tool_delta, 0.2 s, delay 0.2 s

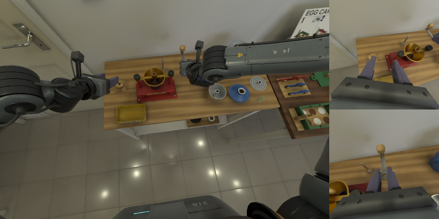R 101 516 405, -12 64 76, 99 0 15, 21. L -219 450 278, 18 72 68, 97 0 -25, 47. Base. Camera 1490, 0 95 31, 100 0 0

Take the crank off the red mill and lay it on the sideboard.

R440533561505500497479 L500500500500500500500 B500500500
